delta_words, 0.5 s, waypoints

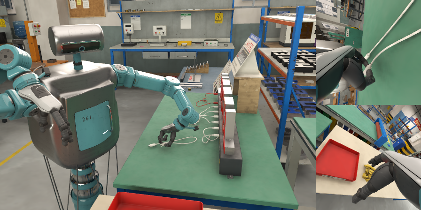R -288 304 615, 0 100 0, 81 0 -58, 96, tips 15 -12 123, 21 106 124, 4 106 125. L 8 649 1134, -36 87 -35, 69 0 -72, 1, tips 17 -36 105, 18 -59 107, 7 -45 62. Base. Camera 675, -1 35 94, 100 3 0

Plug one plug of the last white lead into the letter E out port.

R down 1 L right 62 up 11 away 2 tipaway 1 ccw 32 tipright 1 close 1t501493497i501508496m500500499 B500500500
